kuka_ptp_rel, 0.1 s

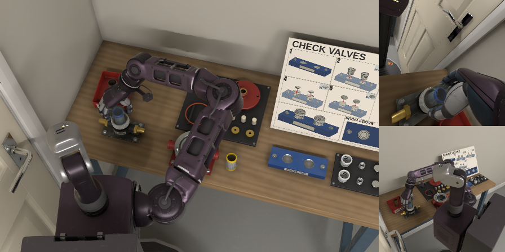R joints 106 35 -103 103 130 -58 -52, 424 -6 98, 0 0 -100, -30 95 0, 53, tips 12 6 105, 18 72 106, 3 72 105, -11 72 102, -23 74 92. Torso joints 542. Base. Camera -413 -265 1425, 51 3 -86, -2 -100 -4

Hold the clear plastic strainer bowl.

PTP_REL {A1 -0.33, A2 -3.49, A3 -0.49, A4 -4.82, A5 2.94, A6 -6.85, A7 -11.14}
GRIP(52.8)
SET_torso({t1 2.5})
